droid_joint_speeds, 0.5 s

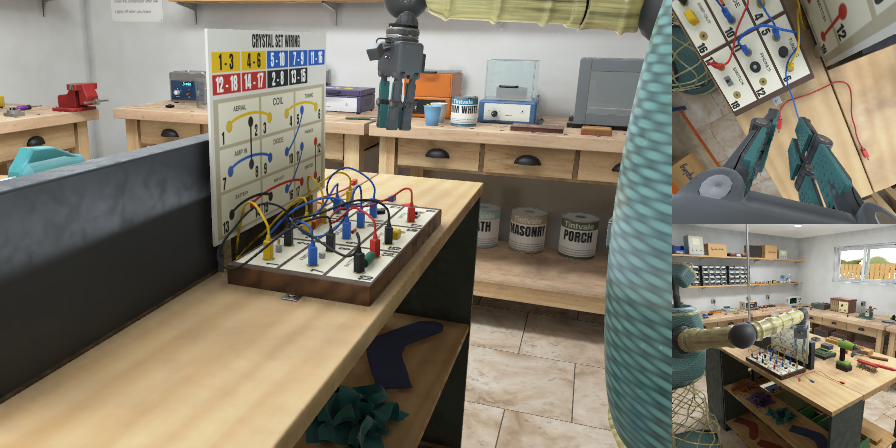R joints 121 63 66 101 -74 -88 -28, 723 -408 1069, 3 7 -100, 89 -45 -1, 24. Torso joints 605. Base. Camera 52 684 1219, 57 -77 -27, -80 -60 2

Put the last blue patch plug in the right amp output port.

[-0.25, -0.01, -0.04, -0.21, -0.16, 0.11, -1.22, 0.78, -0.001, 0.000, 0.000, 0.000]
